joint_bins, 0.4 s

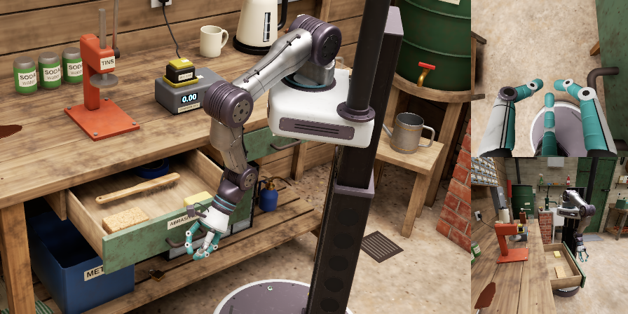R joints -53 101 105 -62 133, 273 286 762, 36 48 -80, 26 -88 -41, 18, tips 0 -17 122, 13 7 122, -13 7 122. Torso joints 796. Camera 75 1545 1865, 8 -84 -54, -99 -15 8

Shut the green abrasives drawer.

126 141 118 117 126 42 128 128 128 128 128 128 128 128 128 128
